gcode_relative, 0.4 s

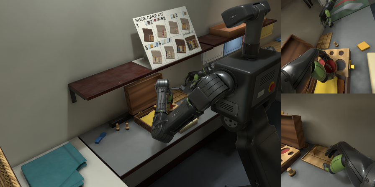R 561 -249 88, 7 62 -78, 99 7 15, 25, tips 15 27 124, 24 67 125, 6 67 125, -10 40 66, -22 39 59. L 460 38 93, -1 -1 -100, -60 80 0, 42, tips 15 -17 125, 24 -74 126, 6 -75 125, -10 -43 56, -22 -42 51. Base. Camera -476 974 913, 69 -54 -48, -64 -77 -6

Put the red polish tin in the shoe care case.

T2 G91 G1 X31.4 Y-6.3 Z-13.1 A0.1 B0.1 C3.5 S27.8
